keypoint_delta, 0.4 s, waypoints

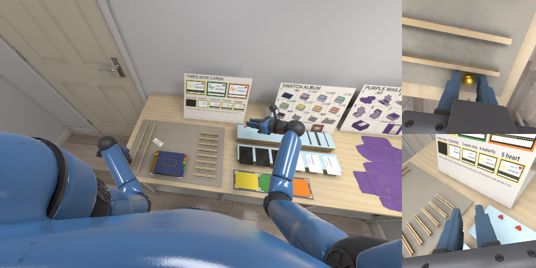R 267 646 488, -57 58 59, 76 10 64, 22. L -425 817 327, -1 100 0, -13 0 -99, 29. Base. Head 11 57. Camera 843, 0 84 54, 100 0 0

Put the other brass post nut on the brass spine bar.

R500500500 L499504502505500526498500469 B500500500 E500500
